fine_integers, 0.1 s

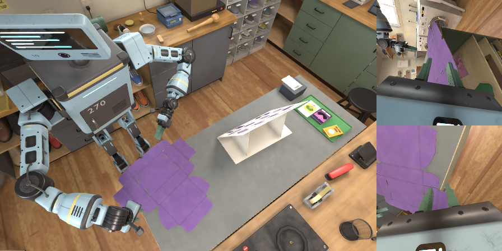R 577 -214 95, -2 29 -96, 34 -90 -28, 30. L 312 116 54, 39 -85 -35, -8 34 -94, 37. Base. Camera 854 -182 1114, -38 38 -84, 70 71 1
57710,-21422,9454,-28023,-4898,-489,2988,31201,11644,5419,-4222,23276,-15966,3737,0,0,0

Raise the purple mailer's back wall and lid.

58058,-21666,9626,-27645,-2193,171,2988,28591,10466,4600,-2354,22235,-16660,3737,-12,-7,-3
